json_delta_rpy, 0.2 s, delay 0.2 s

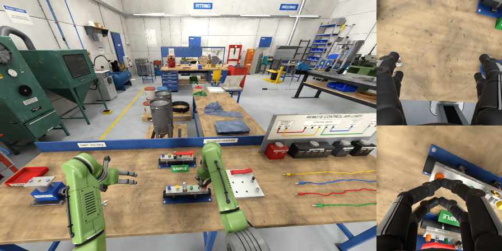R 528 -112 108, 11 5 -99, -42 91 0, 0, tips 18 -2 145, 18 9 147, -18 4 147, -18 -7 146. L 514 313 159, 38 -9 -92, 11 -98 14, 126, tips 18 74 147, 18 -74 147, -18 -74 147, -18 74 147. Base. Camera 119 -4 733, 84 -5 -54, -6 -100 0

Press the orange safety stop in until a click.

{"right": {"position": {"x": -1.3, "y": -0.4, "z": -4.5}, "index": {"index_x": 0.0, "index_y": -0.1, "index_z": 1.4}, "ring": {"ring_x": 0.0, "ring_y": 0.0, "ring_z": 0.7}}}
